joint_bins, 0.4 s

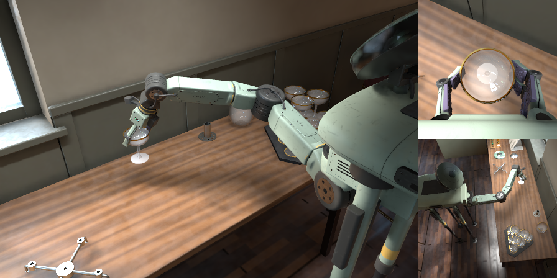R joints 15 103 -82 76 -97 79 39, 871 285 224, 43 19 -88, 41 -91 0, 89. Torso joints 603. Base. Camera -139 703 900, 68 -50 -55, -60 -80 -1

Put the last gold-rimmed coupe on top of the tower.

170 137 140 160 136 139 144 171 128 128 128 128
